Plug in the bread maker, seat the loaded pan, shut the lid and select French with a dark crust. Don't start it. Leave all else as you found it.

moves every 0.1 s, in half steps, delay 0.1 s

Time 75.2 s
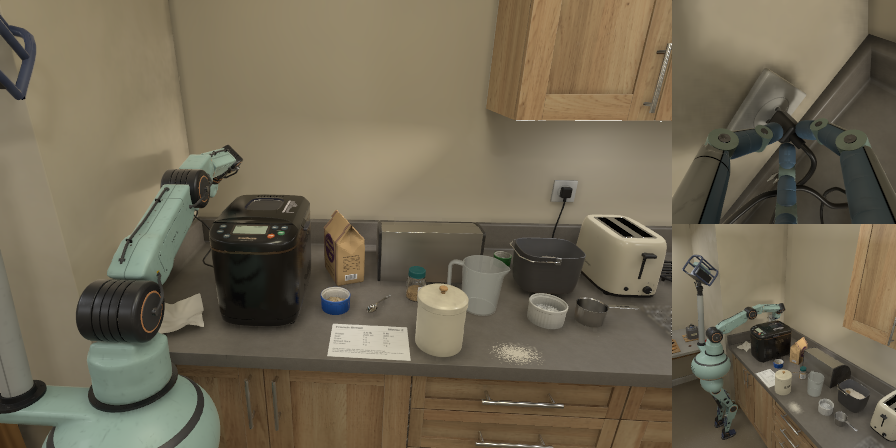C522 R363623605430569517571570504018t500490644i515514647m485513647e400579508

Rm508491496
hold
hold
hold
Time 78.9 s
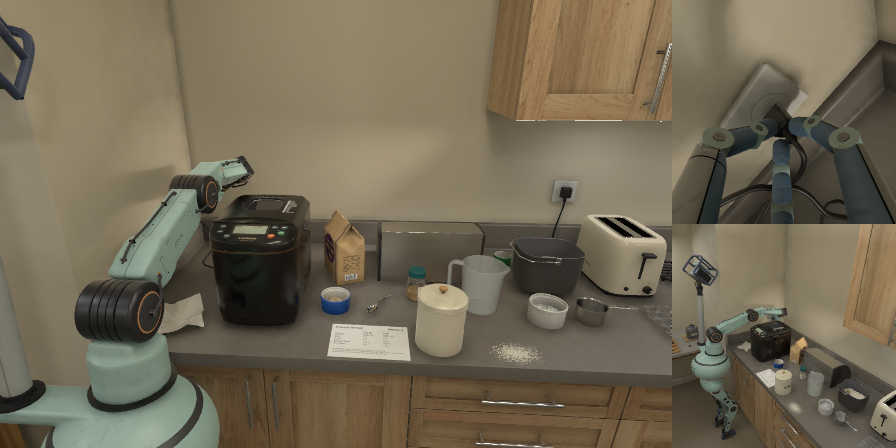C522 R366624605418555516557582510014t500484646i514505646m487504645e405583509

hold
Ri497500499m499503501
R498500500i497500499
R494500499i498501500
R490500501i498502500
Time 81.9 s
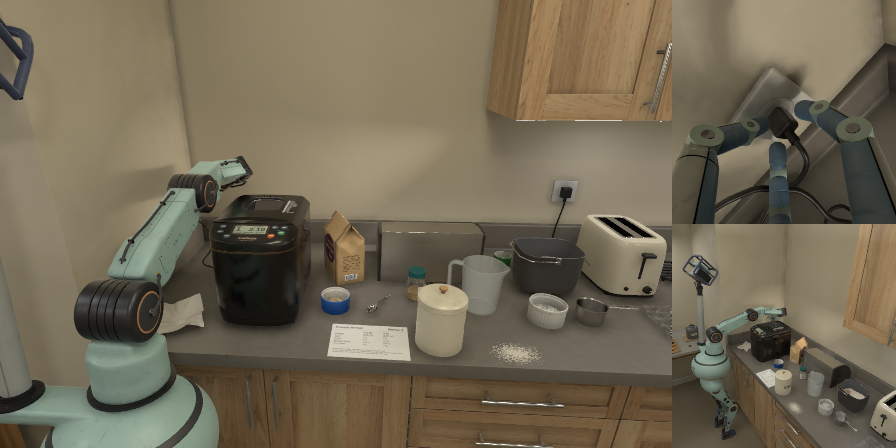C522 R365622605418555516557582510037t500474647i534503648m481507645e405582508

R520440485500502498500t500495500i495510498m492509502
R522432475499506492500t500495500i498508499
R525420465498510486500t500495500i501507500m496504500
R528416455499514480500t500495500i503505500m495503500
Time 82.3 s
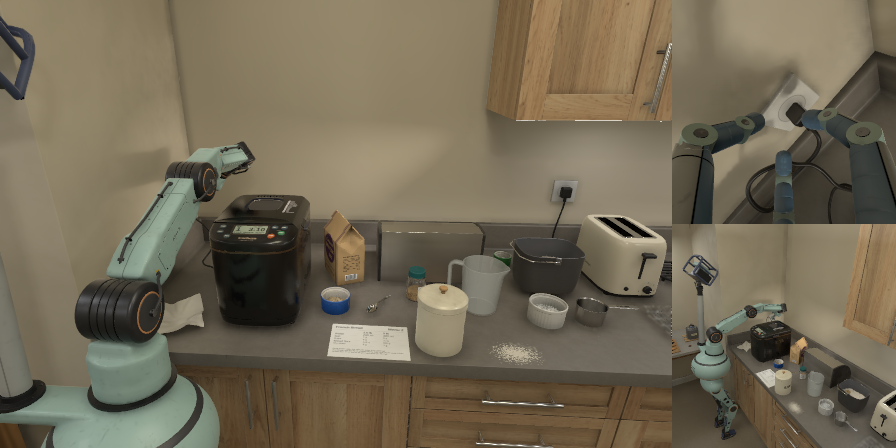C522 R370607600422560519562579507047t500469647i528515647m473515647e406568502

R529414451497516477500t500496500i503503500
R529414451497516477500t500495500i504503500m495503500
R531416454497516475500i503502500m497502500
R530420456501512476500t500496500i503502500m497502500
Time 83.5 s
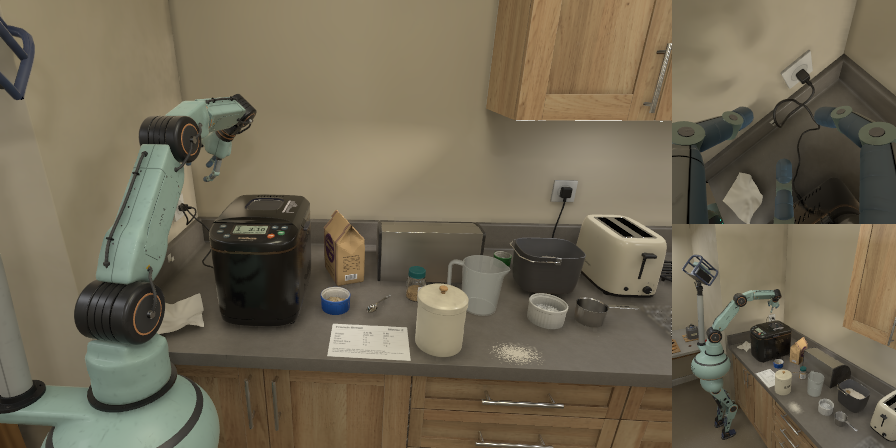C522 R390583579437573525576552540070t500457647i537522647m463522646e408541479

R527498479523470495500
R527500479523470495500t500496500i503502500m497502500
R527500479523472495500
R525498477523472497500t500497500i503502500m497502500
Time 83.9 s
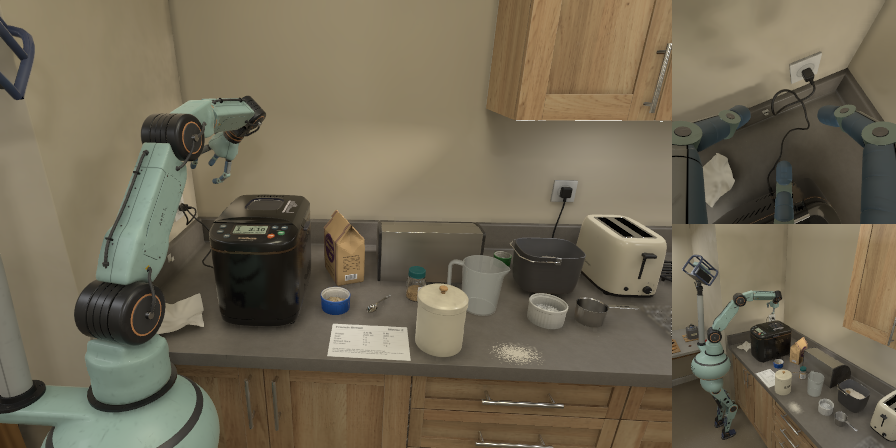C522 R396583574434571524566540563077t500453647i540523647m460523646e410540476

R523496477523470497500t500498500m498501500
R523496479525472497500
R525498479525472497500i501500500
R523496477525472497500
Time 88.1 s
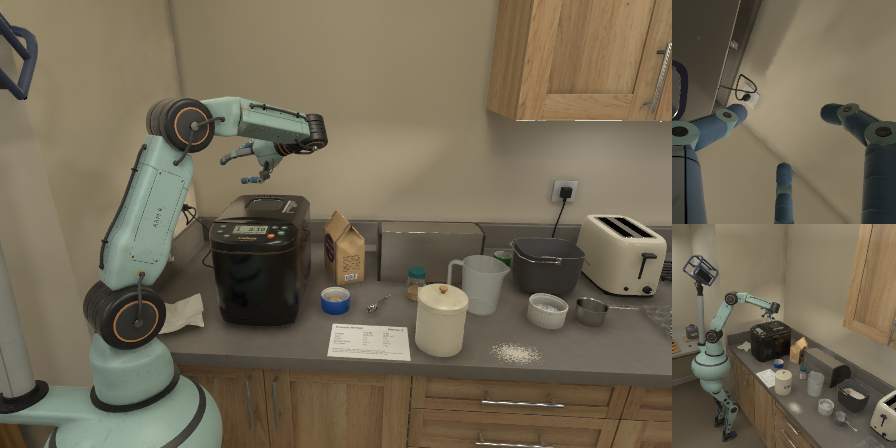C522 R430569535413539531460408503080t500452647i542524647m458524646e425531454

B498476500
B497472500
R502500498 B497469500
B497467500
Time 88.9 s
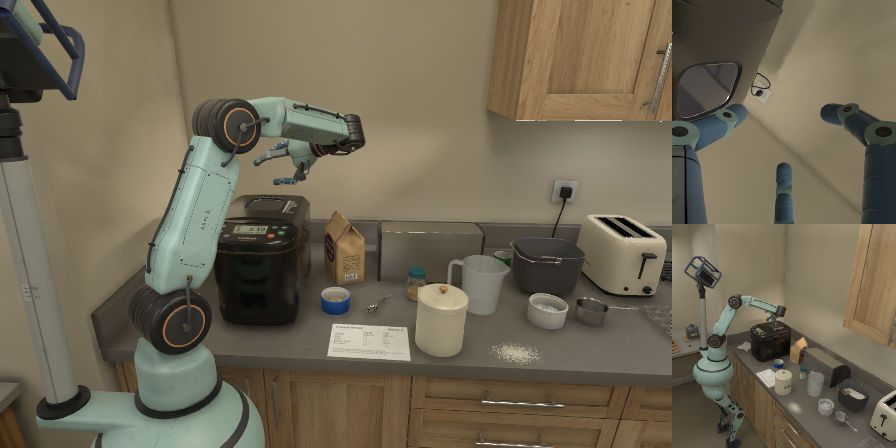C522 R456569530413539531460408503080t500452647i542524647m458524646e452531450

B497463499
B497464500
B497465500
B497466500
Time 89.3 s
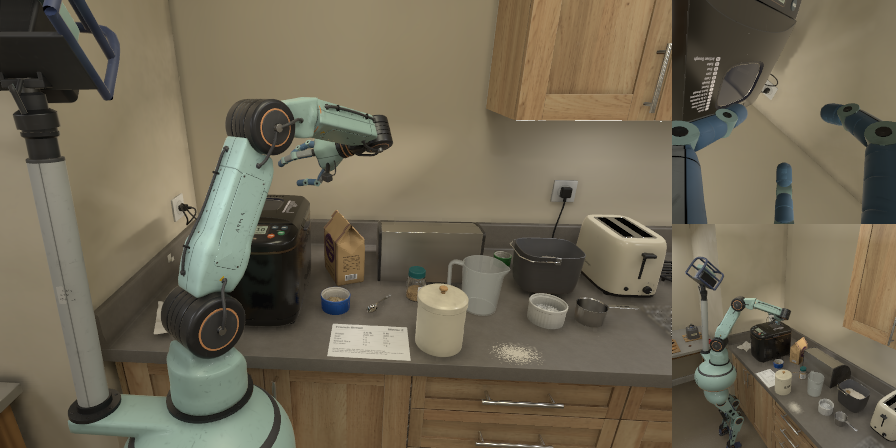C522 R472569528413539531460408503080t500452647i542524647m458524646e468531447

B498469500
B498472500
B498475500
B498479500
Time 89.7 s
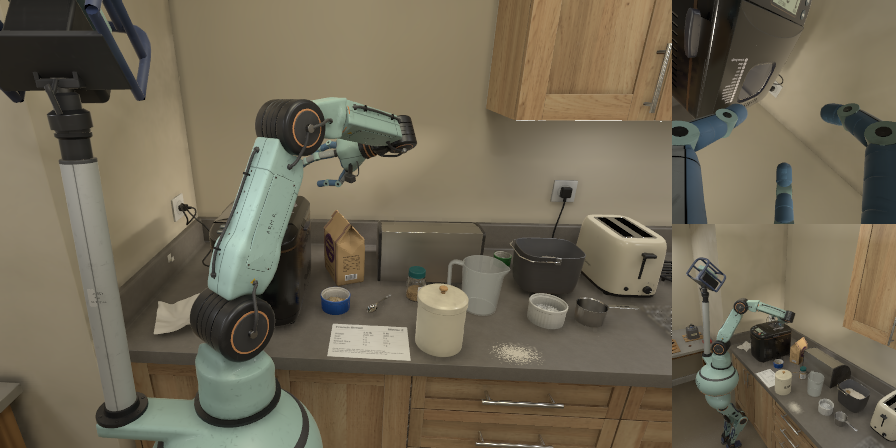C522 R486569526413539531460408503080t500452647i542524647m458524646e481531445

B499484500
B499487500
B499492500
hold
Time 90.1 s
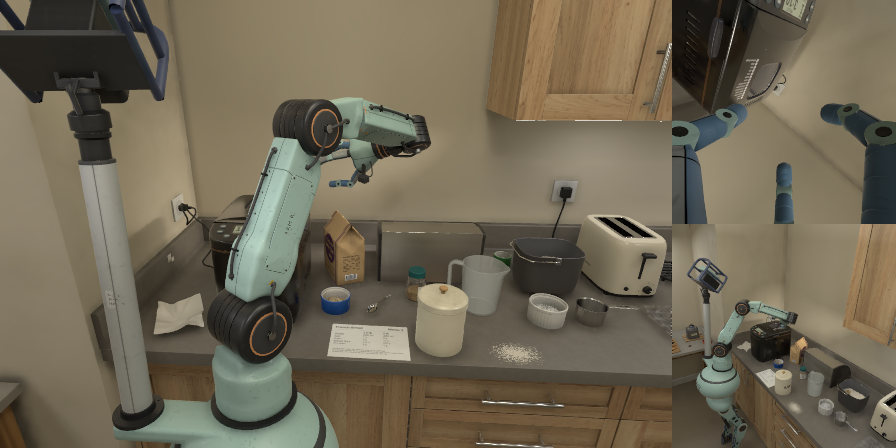C522 R492569525413539531460408503080t500452647i542524647m458524646e486531445

hold
hold
hold
hold
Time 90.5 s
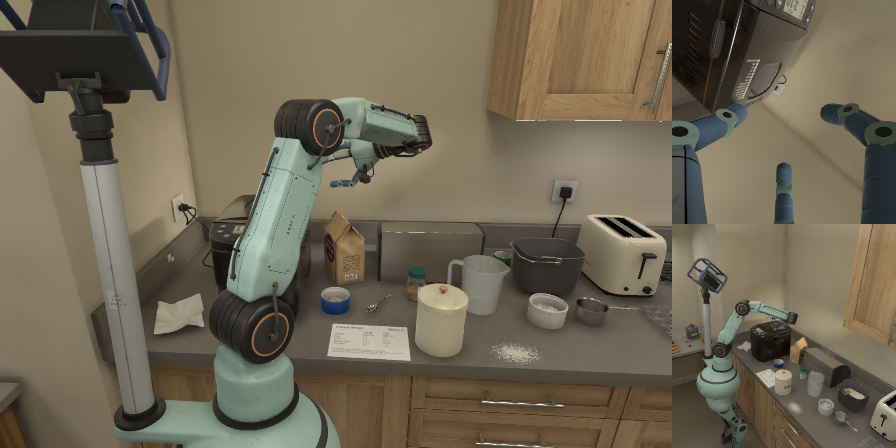C522 R492569525413539531460408503080t500452647i542524647m458524646e486531445

hold
hold
R496522499
R494546499
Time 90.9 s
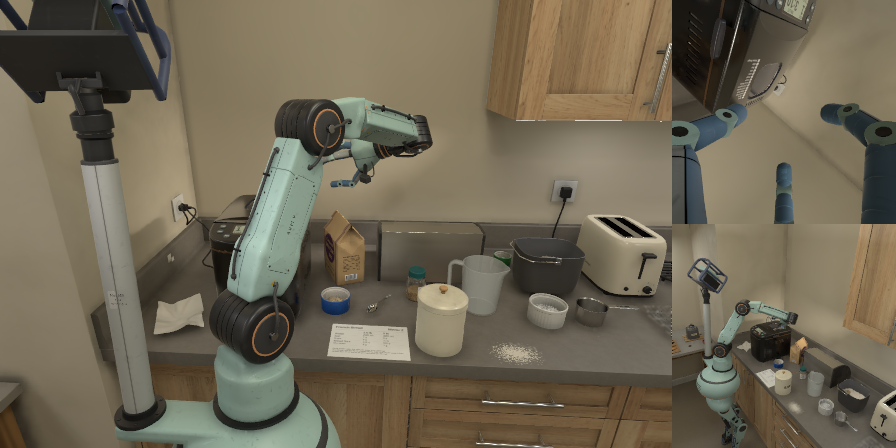C522 R492570525413539531460408503080t500452647i542524647m458524646e486531445

R492568501
R492584501500500498500
R490590501
R488588500
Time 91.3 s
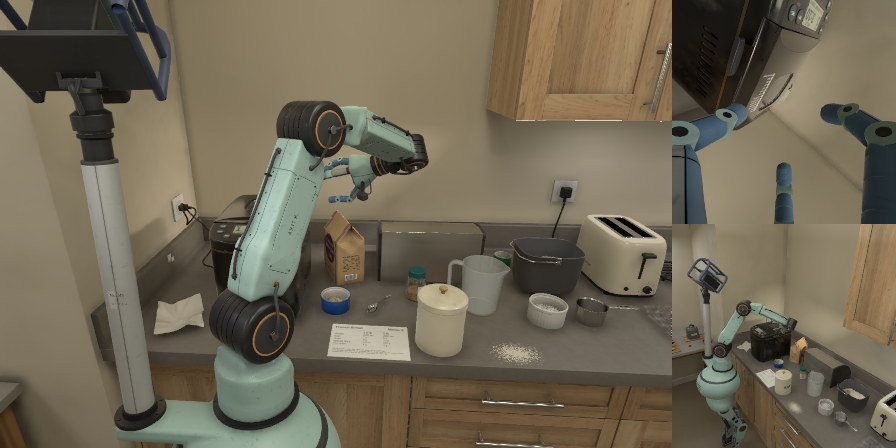C522 R491585525413539531460408503080t500452647i542524647m458524646e488532447

R488580500
R488570500
R488554500
R490538501
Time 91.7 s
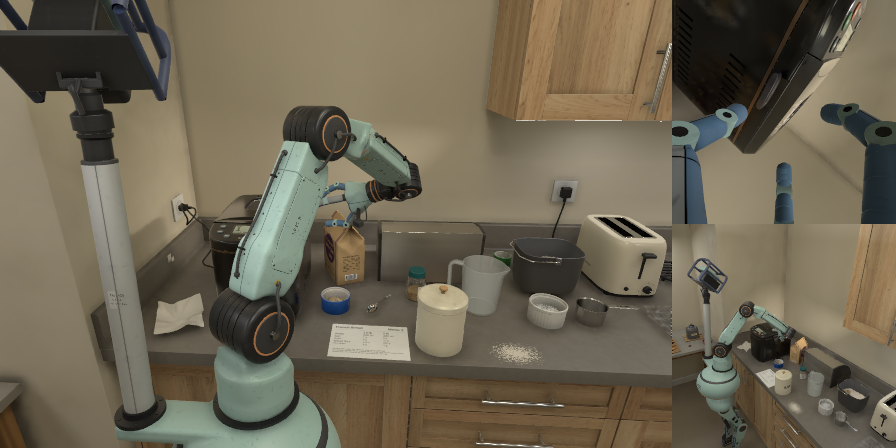C522 R488602525413539531460408503080t500452647i542524647m458524646e490535451

R496520499
hold
hold
hold
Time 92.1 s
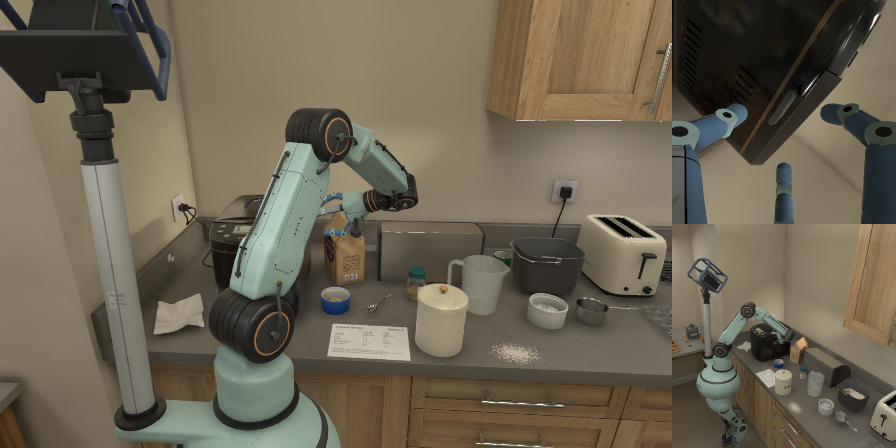C522 R487606525413539531460409503080t500452647i542524647m458524646e490535451

R480496501
R460494501
R450494499
R451494501
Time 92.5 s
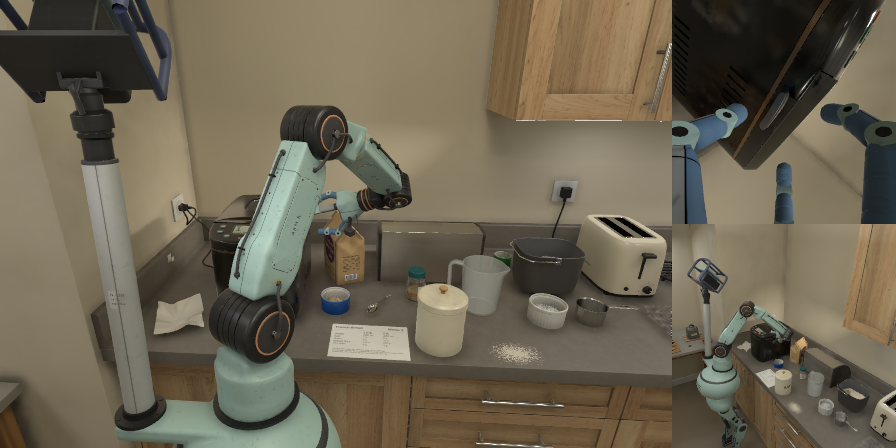C522 R480605525413539531460409503080t500452647i542524647m458524646e486533450

R462488501
R472482500
R484476500501502496500
R492470501501504492500
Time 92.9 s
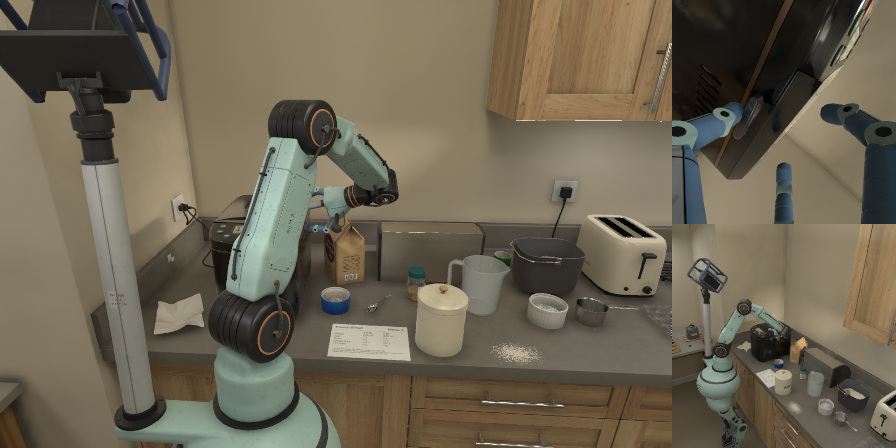C522 R474602525414541531458409503085t500445647i542524647m458524646e482530447

R492458499502506486500t500507500
R490442499503508480500t500514500
R484424498504510472500
R474414498506510469500
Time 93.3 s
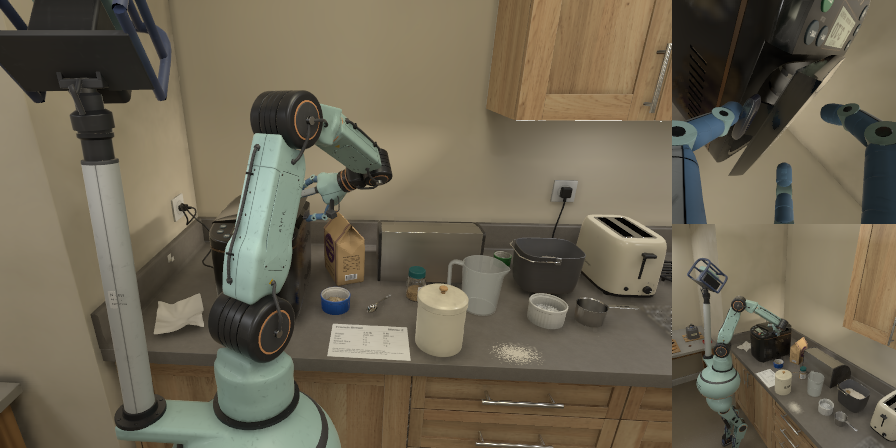C522 R472590526423552537446416505082t500450647i542524647m458524646e473525437

R462408499507510467500t500506499
R454408500507512465500
R447412501509512463500
R439414502509510465500
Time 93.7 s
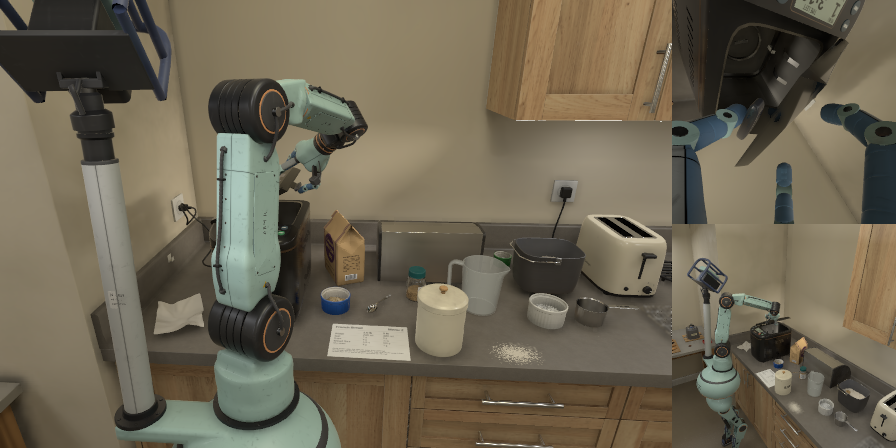C522 R463571526442568546426433506080t500453646i542524647m458524646e460520420

R433422501507508465500t500503500
R427426502509508465500
R421434503509506465500t500502500
R413440504509506465500t500501500
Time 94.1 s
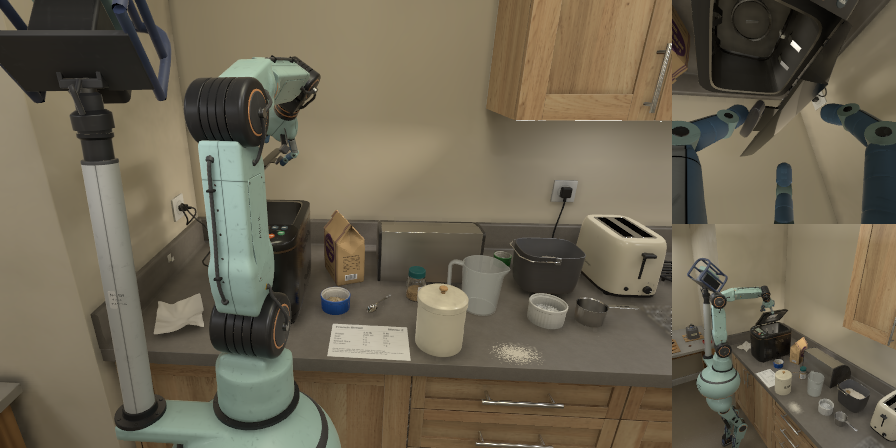C522 R448556527465578552411455507079t500453646i542524647m458524646e458520409

R408448506511504465500
R402454507511504463500
R400464509509504463500t500501500
R394472508509502465500t500499500
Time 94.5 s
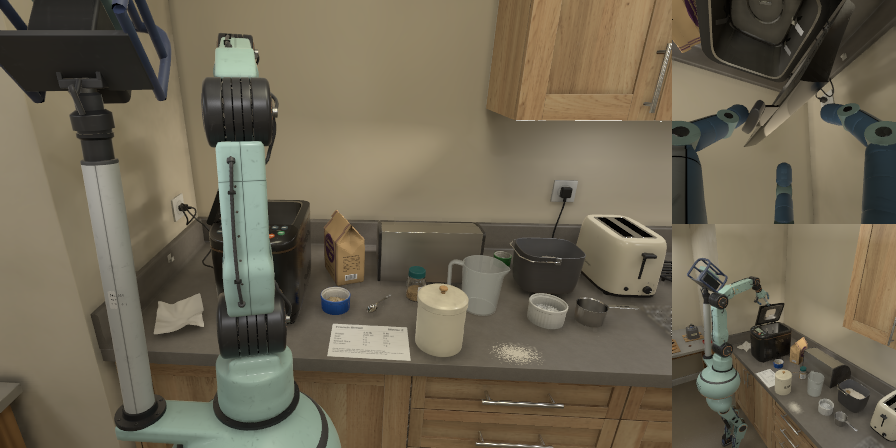C522 R428546528489581558402480508079t500453646i542524647m458524646e462520413

R392484508509500465500
R394492508509500465500
R400500507509500467500
R412508506508500471500
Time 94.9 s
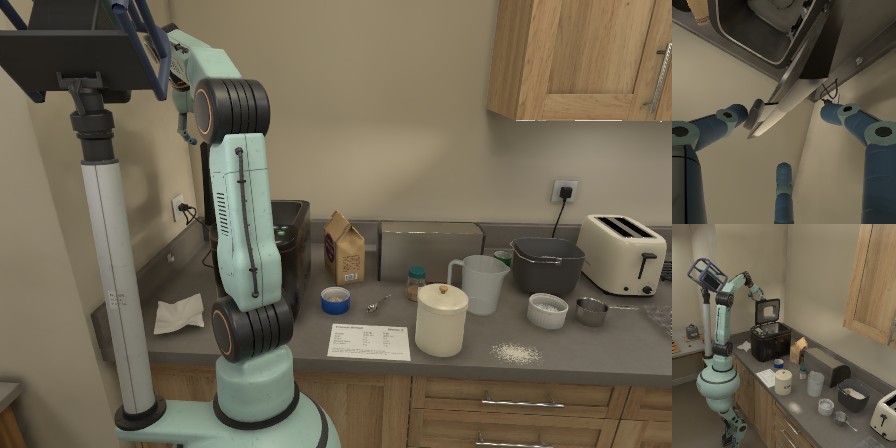C522 R406544530510577563401506508080t500452646i542524647m458524646e452522427

R435510505505500478500t500499500
R455510504504498484500
R478506501
hold
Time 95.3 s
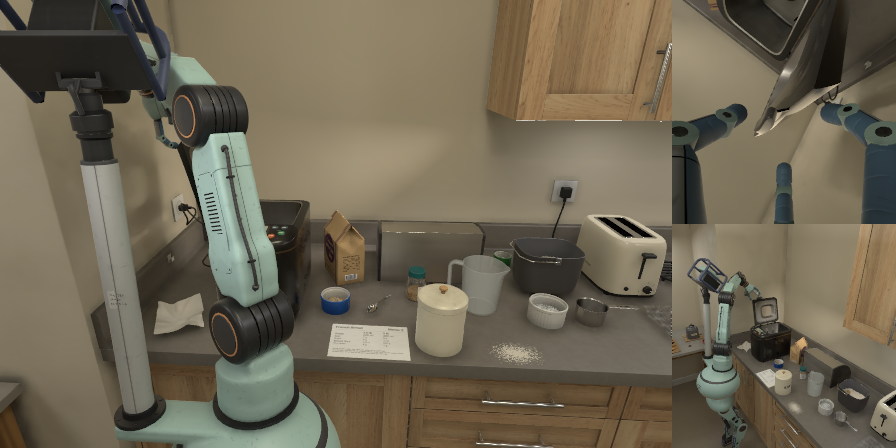C522 R395545531519574565402518508081t500451646i542524647m458524646e444524432

R502500498500500500500
R502500500
R500496498
R498480488
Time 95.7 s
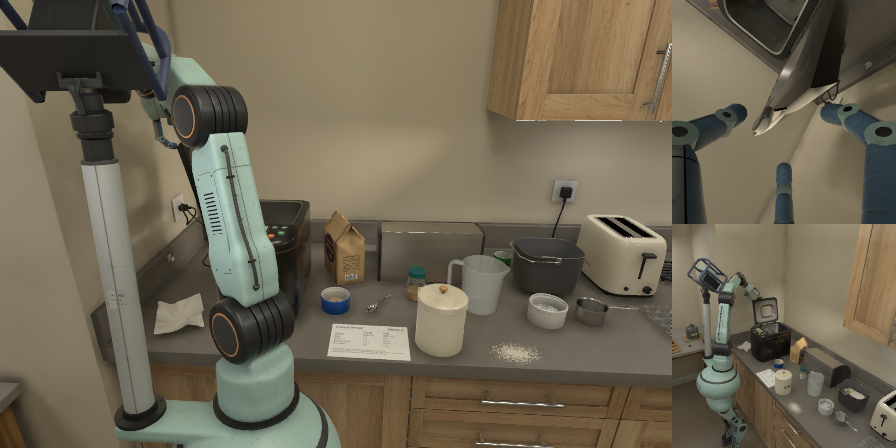C522 R395545531519574565402518508081t500451646i542524647m458524646e444524432

R493462477
R493464477
hold
R500496498
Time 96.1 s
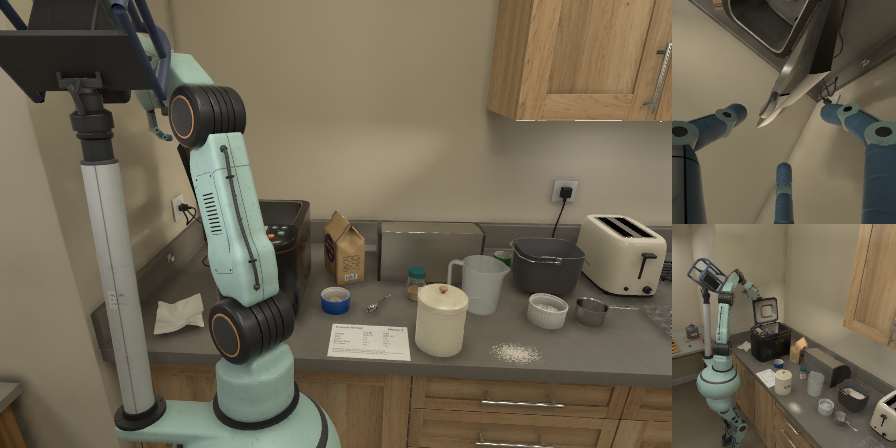C522 R394539527519574565402518508081t500451646i542524647m458524646e443524432

hold
hold
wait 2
B500498500
B500496500
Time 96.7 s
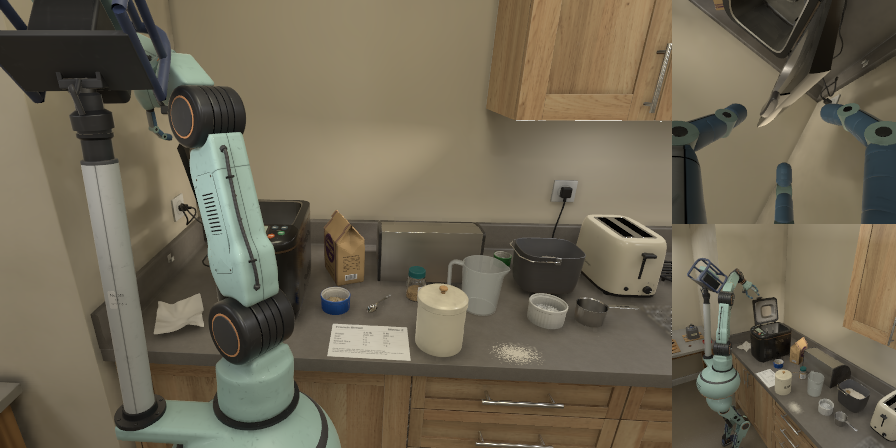C522 R394539527519574565402518508081t500451646i542524647m458524646e443524432

B500493500
B500490500
B500488500
R502500500 B500486500
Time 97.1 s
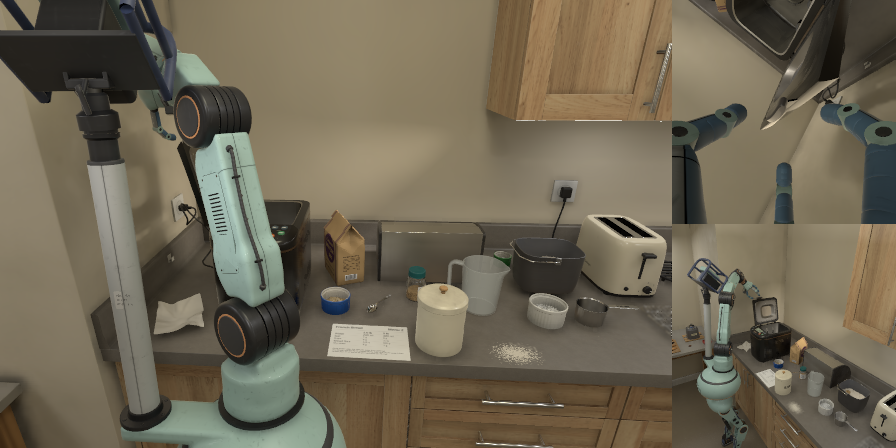C522 R398539527519574565402518508081t500451646i542524647m458524646e447524432

B500485500
B500482500
B500480500
B500478500
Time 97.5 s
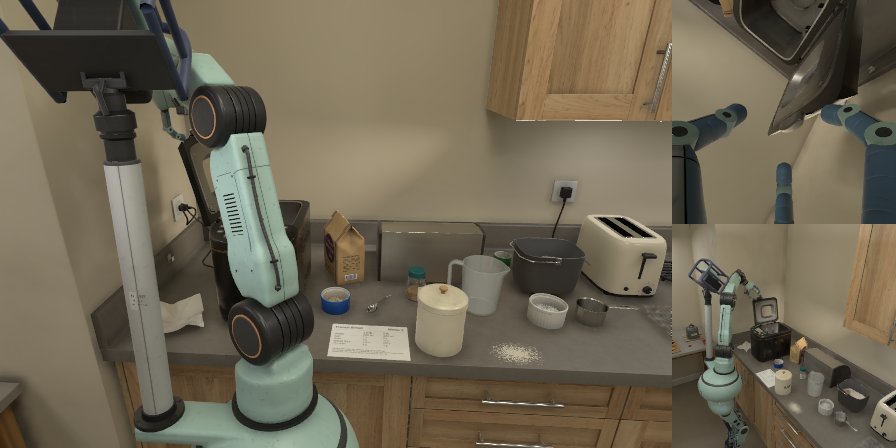C522 R406539526519574565402518508080t500451646i540525647m458524646e455524431

Ri502499500 B500476500
B500474500
Ri503499500 B500472500
B500471500
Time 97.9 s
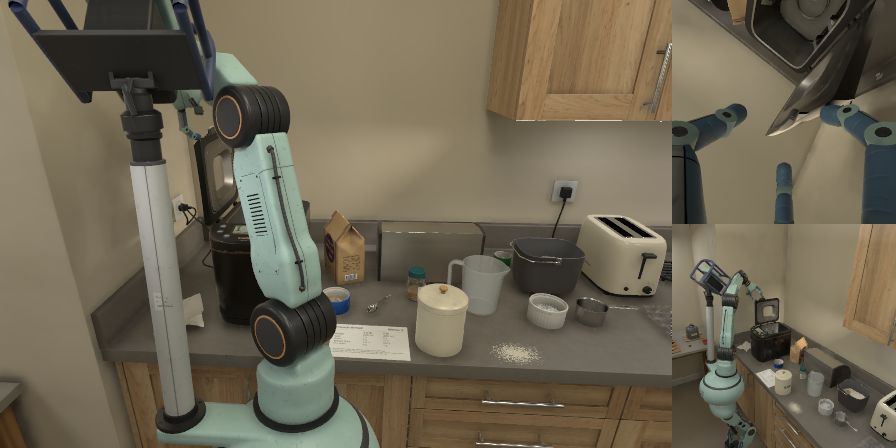C522 R417539525519574565402518508080t500451646i541524646m458524646e466524430

Ri503500500 B500469500
Ri501500500 B500468500
Ri500501500 B500466500
B500465500
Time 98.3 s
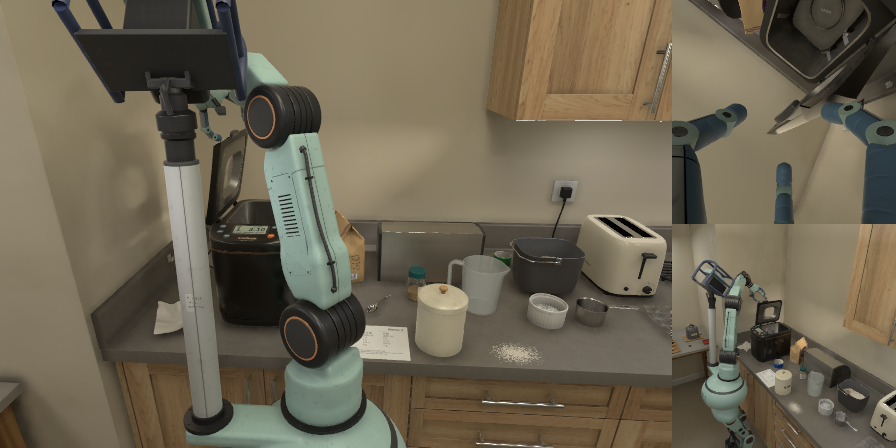C522 R431539524519574565402518508081t500451646i543524646m458524646e480524429

B500464500
B500463500
B500462500
B500461500
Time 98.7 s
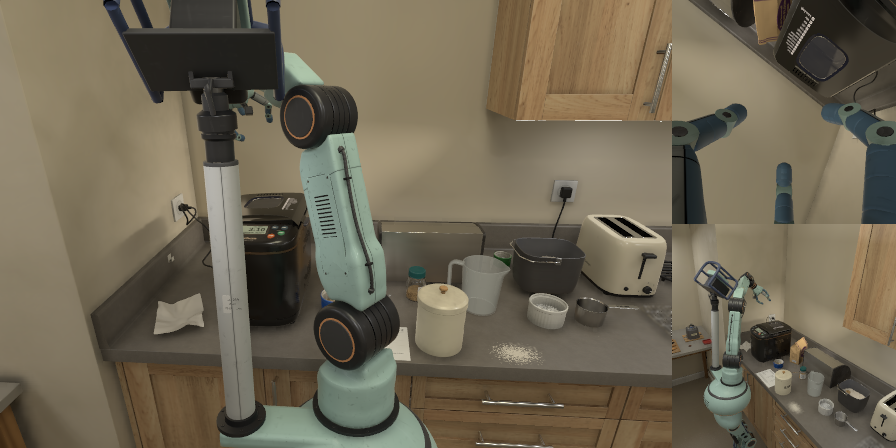C522 R447539523519574565402518508081t500451646i543524646m458524646e496524428

B500460500
B500460500
B501459500
B501460500
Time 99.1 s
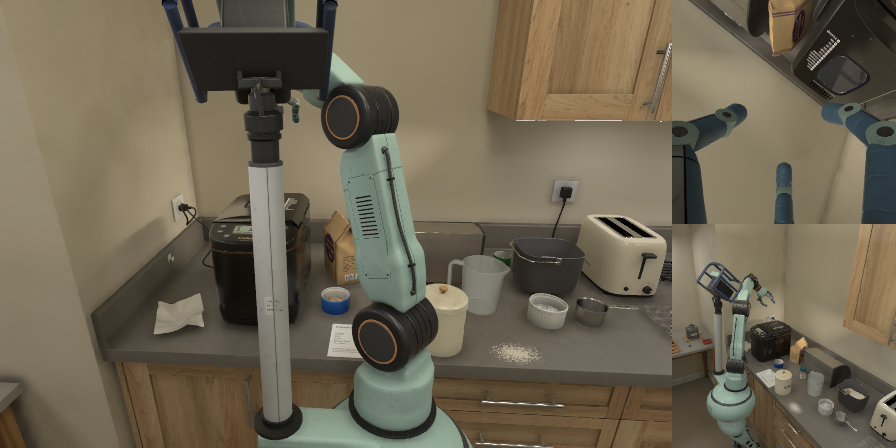C522 R464539521519573565402518508081t500451646i543524646m458524646e513524427

B500459500
B500460499
B500460499
B500460500
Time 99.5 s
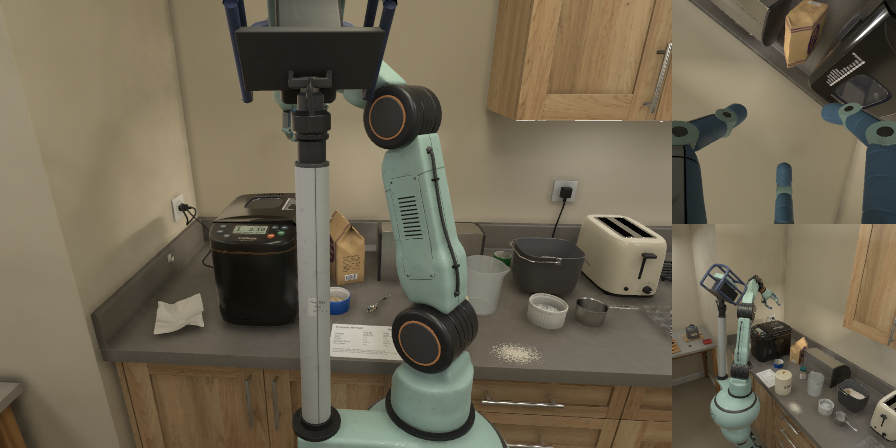C522 R482539520519574565402518508081t500451646i543524646m458524646e531524425

B500460500
B500461500
B500462500
B500462500
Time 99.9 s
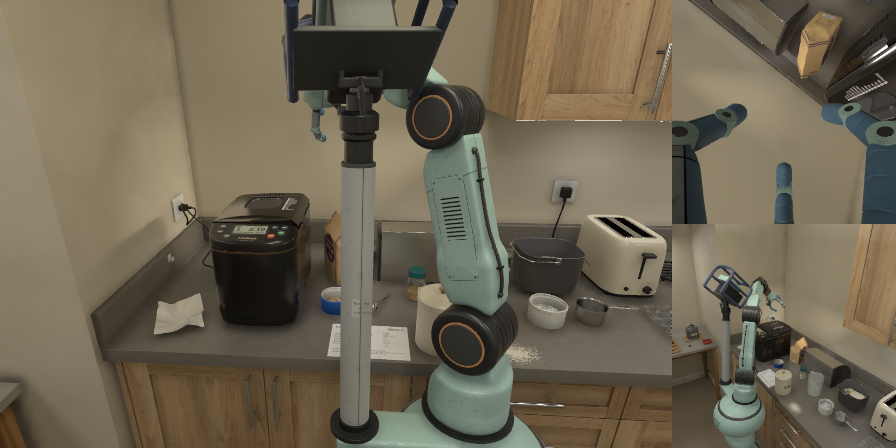C522 R499539519519574565402518508081t500451646i543524646m458524646e547524424

B500463500
B500464500
B500466500
B500467500
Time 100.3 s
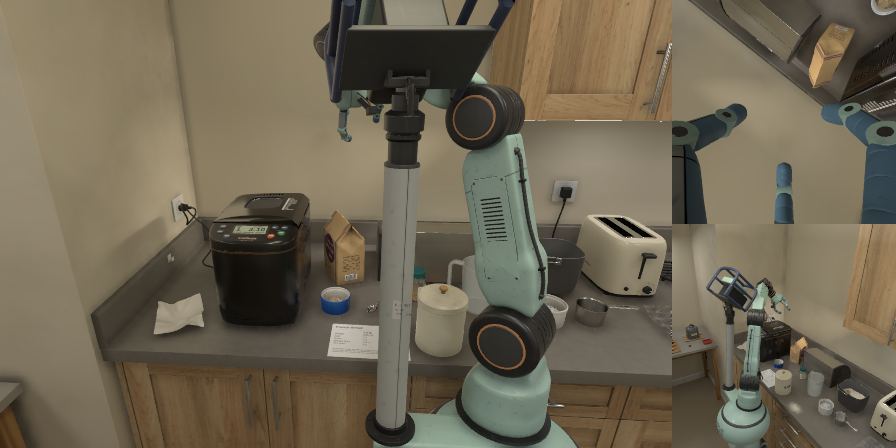C522 R515539518519574565402518508081t500451646i543524646m458524646e563524423

B500469500
B500470500
B500472500
B500474500
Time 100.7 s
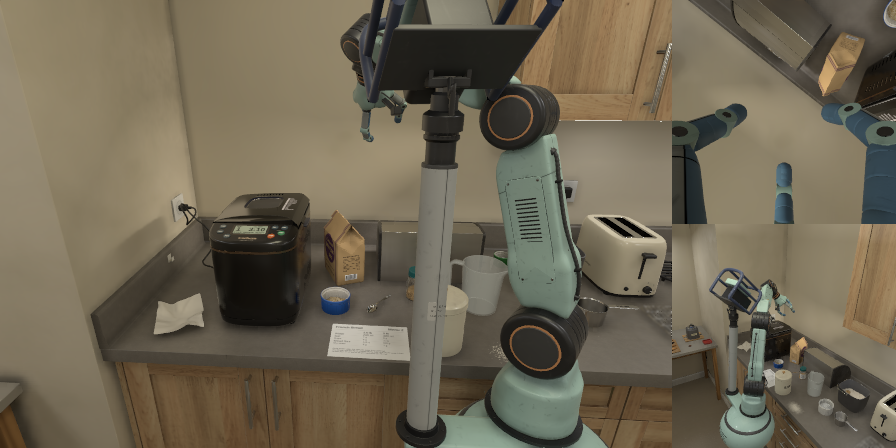C522 R528539517519574565402518508081t500451646i543524646m458524646e576524422

B500475500
B500477500
B500479500
B500481500
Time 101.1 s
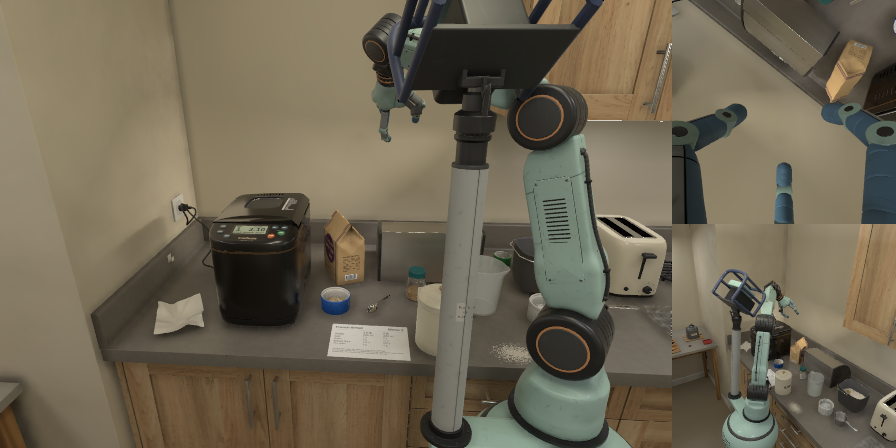C522 R538539516519574565402518508081t500451646i543524646m458524646e586524421

B500484500
B500486500
B500488500
B500490500
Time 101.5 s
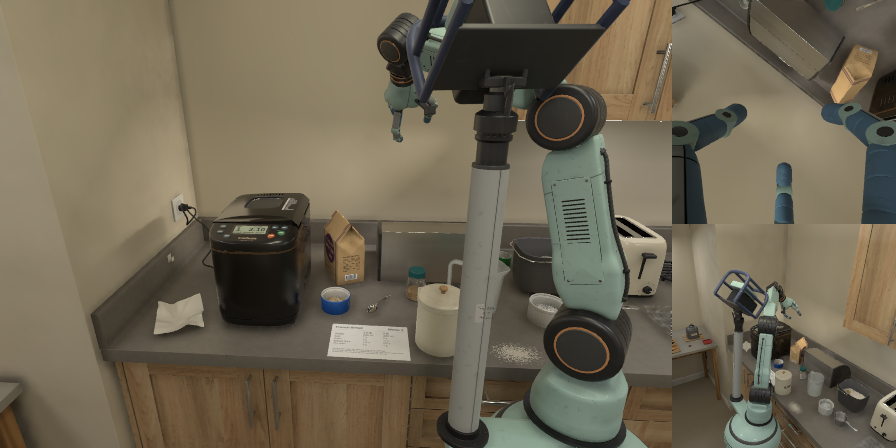C522 R543539516519574565402518508081t500451646i543524646m458524646e591524421

B500492500
B500494500
hold
hold
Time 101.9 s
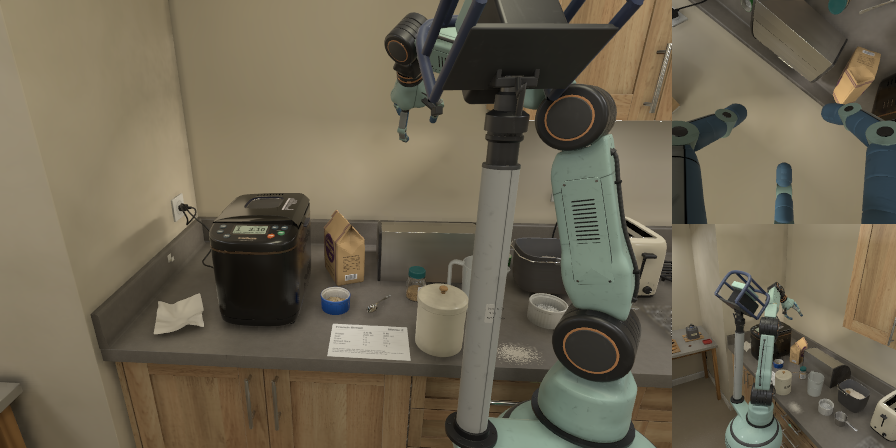C522 R547539515519574565402518508081t500451646i543524646m458524646e595524420

hold
hold
hold
hold
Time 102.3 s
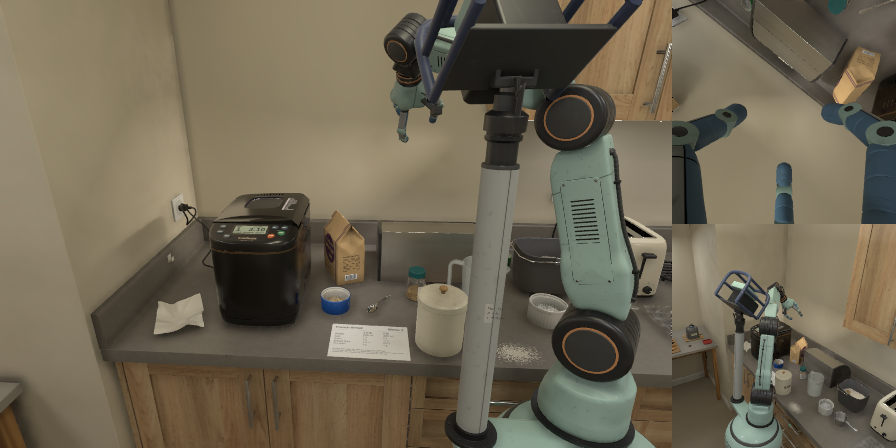C522 R546539515519574565402518508081t500451646i543524646m458524646e595524420

B500502500
B500508500
B500515500
B500520500
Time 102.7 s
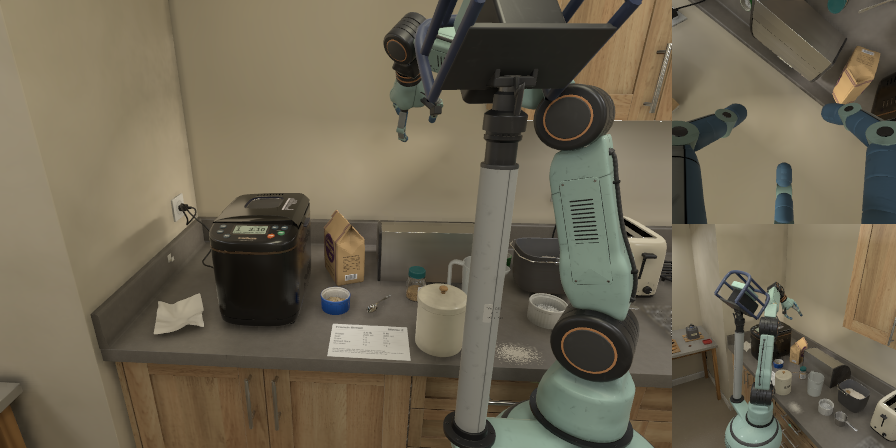C522 R544539516519574565402518508081t500451646i543524646m458524646e592524421

B501525499
B501530499
B500533499
B500534500
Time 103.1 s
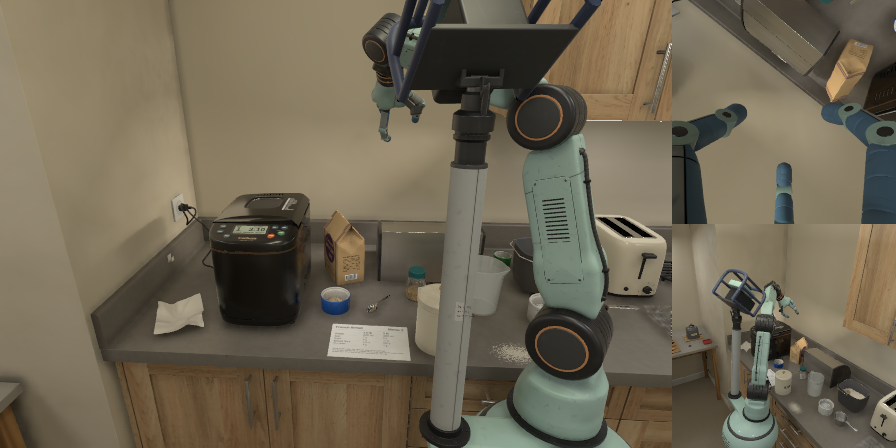C522 R532539517519574565402518508081t500451646i543524646m458524646e580524422

B500535500
B501534500
B501532499
B501529499
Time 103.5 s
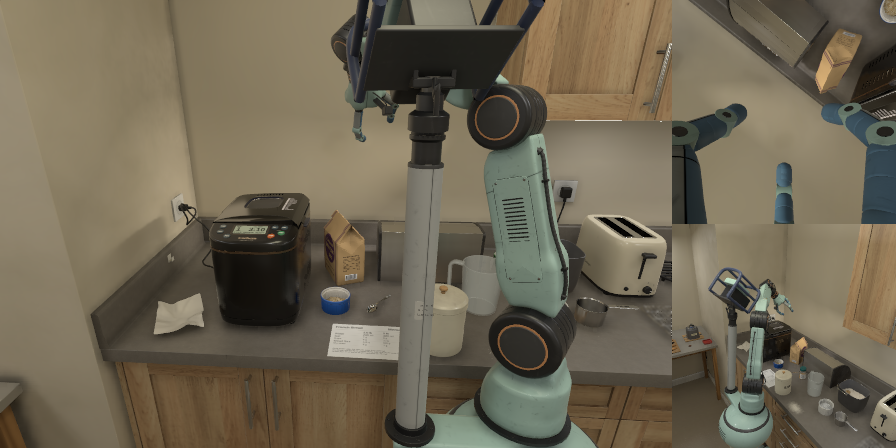C522 R517539518519574565402518508081t500451646i543524646m458524646e565524423

B500524500
B500519500
B500513500
B500506500
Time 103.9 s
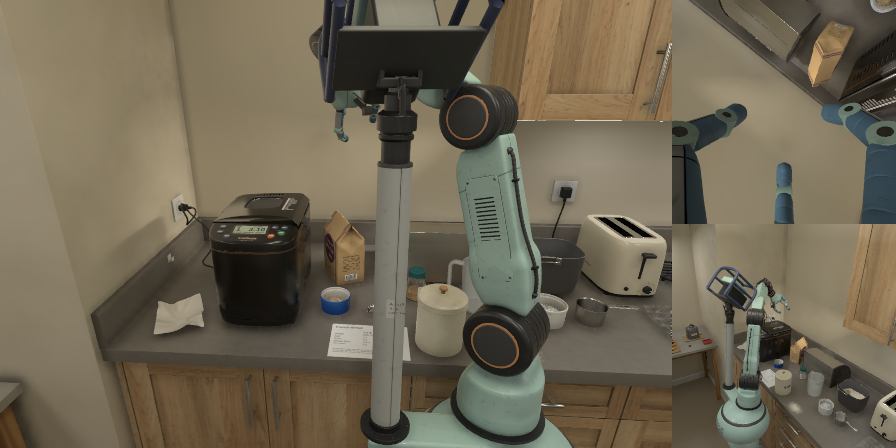C522 R508539519519573565402518508081t500451646i543525646m458524646e556524424

hold
hold
hold
hold
